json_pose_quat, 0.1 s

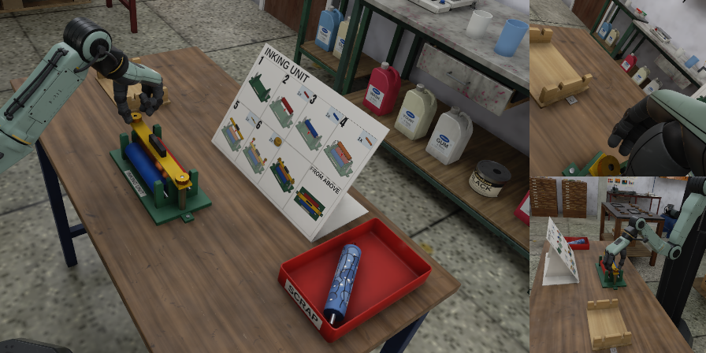R 527 -268 119, 0 0 -100, 88 -48 0, 37, tips 18 26 149, 31 82 150, 8 82 150, -13 49 79. Camera -377 -648 776, 75 4 -66, 16 -98 12
{"arm": {"position": [0.527, -0.268, 0.119], "rotation": [0.001, 0.859, 0.511, 0.000], "gripper": 0.037, "thumb": [0.018, 0.026, 0.149], "index": [0.031, 0.082, 0.150], "middle": [0.008, 0.082, 0.150], "ring": [-0.013, 0.049, 0.079]}}

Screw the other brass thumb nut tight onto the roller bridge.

{"arm": {"position": [0.529, -0.268, 0.119], "rotation": [0.001, 0.859, 0.511, 0.001], "gripper": 0.022, "thumb": [0.023, 0.036, 0.148], "index": [0.030, 0.082, 0.150], "middle": [0.008, 0.082, 0.149], "ring": [-0.014, 0.049, 0.079]}}
